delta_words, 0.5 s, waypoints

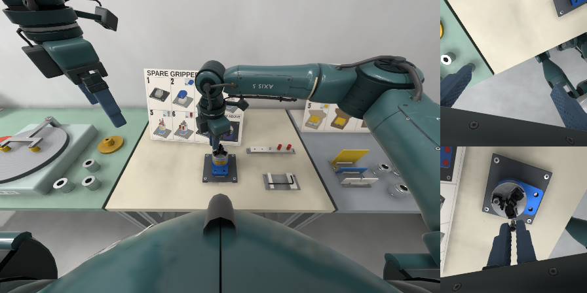R -19 349 326, 0 100 0, 49 0 -87, 9. L -239 172 262, -2 100 0, 76 1 -65, 110. Base. Head 0 48. Camera 1346, 0 74 67, 100 0 0

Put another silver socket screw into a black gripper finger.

R left 2 down 17 near 1 tipaway 0 close 8 L right 1 E500500
